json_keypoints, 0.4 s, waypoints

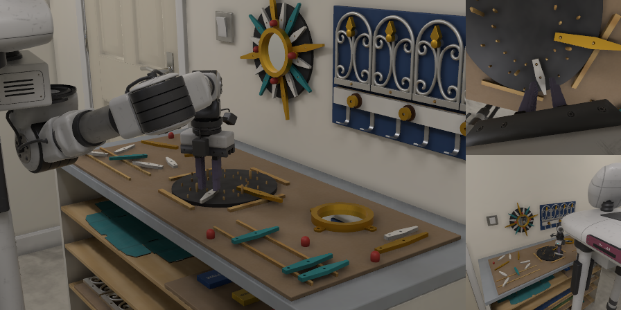R 580 -12 52, 0 0 -100, 66 -75 0, 25. Base. Camera 9 -1401 569, 40 87 -29, 91 -42 -3
{"arm": {"points": [580.0, -11.3, 172.1, 565.2, 5.1, 52.0, 595.0, -28.4, 52.1]}, "base": [0.0, 0.0, 0.000]}

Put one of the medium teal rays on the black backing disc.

{"arm": {"points": [579.6, -86.9, 204.4, 565.9, -65.2, 84.5, 592.4, -108.5, 84.4]}, "base": [0.1, -0.1, -0.001]}
